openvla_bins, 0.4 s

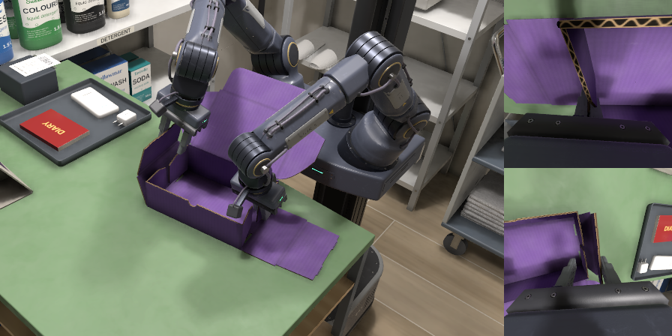R -176 -59 1240, -31 66 69, -80 -57 19, 44. L 26 100 1253, 12 56 82, -82 -41 40, 3. Base. Camera 881, 8 -77 -63

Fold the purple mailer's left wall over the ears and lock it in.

79 104 126 108 146 89 103 128 128 128 128 128 128 3 128 128 128
